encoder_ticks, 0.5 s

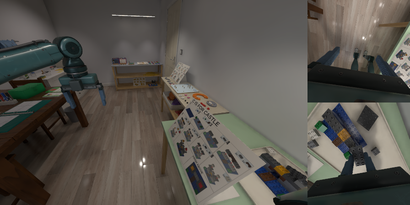R joints 57 119 -85 95 -76 65 1, 178 -649 135, 0 -1 -100, -44 -90 0, 31. L joints 108 31 -90 74 103 -103 44, 533 184 345, 0 0 -100, 0 -100 0, 110. Torso joints 397. Base. Camera 118 -17 569, 85 -16 -51, -19 -98 0
2699,3401,1081,3133,1183,2784,2054,31,3281,2403,1025,2890,3216,871,2552,110,397,0,0,2048

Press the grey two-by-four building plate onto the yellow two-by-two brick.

2681,3285,1151,3076,1145,2822,1907,0,3281,2404,1025,2890,3216,871,2552,110,397,0,0,2048
